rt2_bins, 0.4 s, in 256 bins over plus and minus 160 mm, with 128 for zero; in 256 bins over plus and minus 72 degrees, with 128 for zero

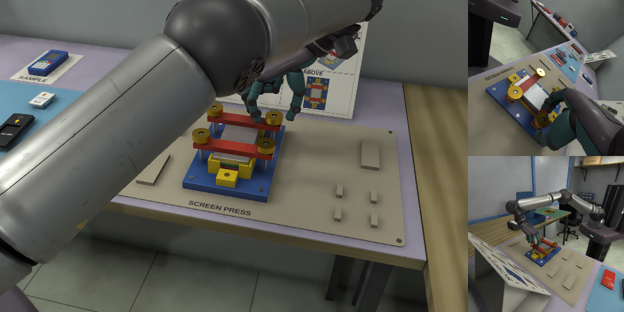R 640 76 79, 0 0 -100, -65 76 0, 43, tips 15 18 124, 24 76 125, 7 76 125, -10 40 66, -21 39 59. Camera 105 -317 503, 58 53 -62, 68 -73 2

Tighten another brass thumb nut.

0 128 127 128 128 128 126 230 128 141 128 128 113 128 128 114 128 128 128 128 128 128 128
